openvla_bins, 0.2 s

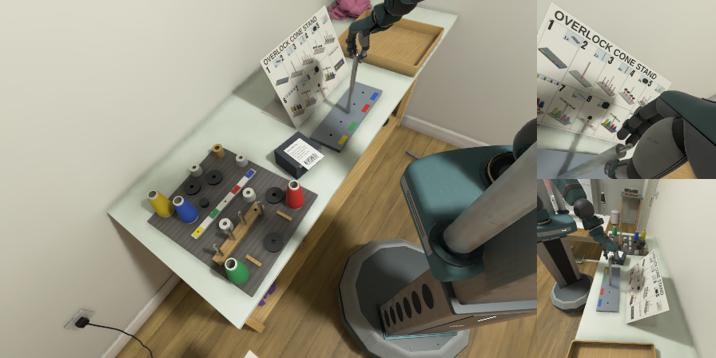R 278 -391 898, 12 54 83, -40 -74 54, 28, tips 16 25 125, 21 68 125, 4 68 125. Base. Camera 1636, -11 -54 -83

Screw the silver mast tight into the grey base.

128 132 133 131 127 115 74 128 128 128 128 128 128 128 128 128 128 128 128
